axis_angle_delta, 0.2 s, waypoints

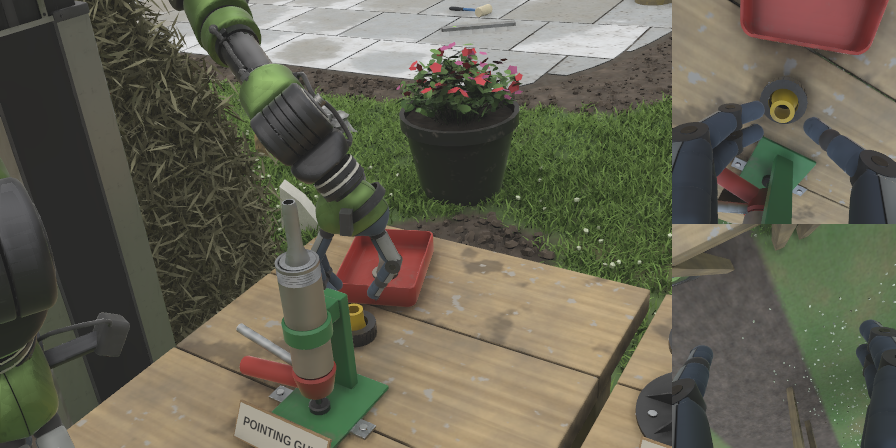R 611 -399 225, 8 -2 -100, 98 -20 8, 126, tips 0 -75 146, 12 74 147, -12 74 147. L 463 89 78, -7 -4 -100, 88 47 -8, 35, tips 0 26 145, 12 -26 147, -12 -26 147. Camera 1039 -525 640, -61 63 -48, 75 65 -11

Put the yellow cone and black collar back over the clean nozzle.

right position: 0.0 0.0 0.0
left position: -0.2 -0.3 -2.9; rotation: 0.60 0.67 -0.44 0.1; gripper: 3.0; thumb: 0.0 -0.2 0.0; index: 0.0 0.4 0.0; middle: 0.0 0.3 0.0
